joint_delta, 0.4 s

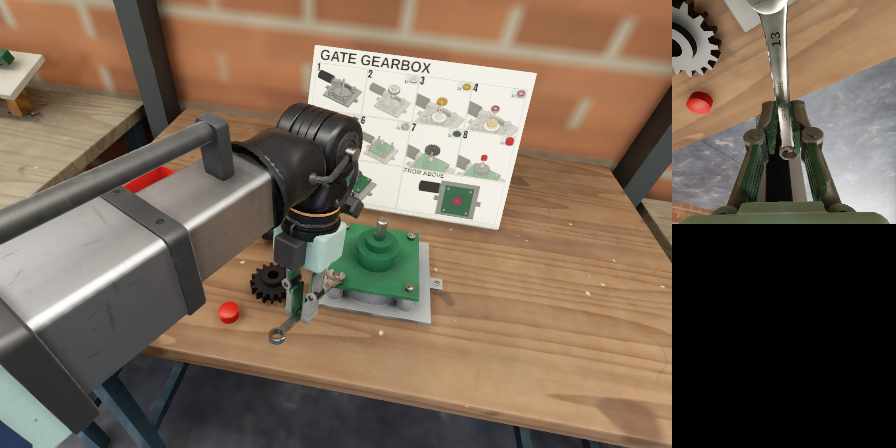R joints -5 89 70 70 -4 -101 -1, 603 36 83, -19 -9 -98, 11 -99 7, 13. Torso joints 682. Base. Camera 384 -172 512, 59 44 -68, 64 -76 6

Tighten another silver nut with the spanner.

R493500500500520497572487 B500500500
